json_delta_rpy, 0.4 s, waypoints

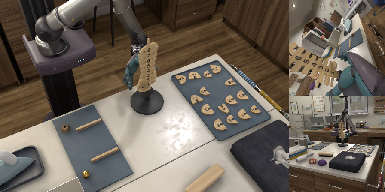R 408 274 1008, 100 7 -3, 6 -98 -17, 96, tips 14 -20 118, 21 113 120, 4 114 122, -13 114 117, -27 104 102. Base. Camera 1214 -190 1950, -57 33 -75, 49 87 1

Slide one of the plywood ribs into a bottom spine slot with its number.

{"arm": {"position": {"x": 39.0, "y": -0.9, "z": -2.1}, "rotation": {"roll": -0.2, "pitch": -0.8, "yaw": 7.4}, "thumb": {"thumb_x": 0.5, "thumb_y": 6.7, "thumb_z": 3.1}, "index": {"index_x": 0.0, "index_y": -4.6, "index_z": 2.3}, "middle": {"middle_x": 0.0, "middle_y": -5.2, "middle_z": 2.2}, "ring": {"ring_x": 0.0, "ring_y": -5.8, "ring_z": 3.4}, "little": {"little_x": -1.3, "little_y": 1.3, "little_z": -1.0}}}
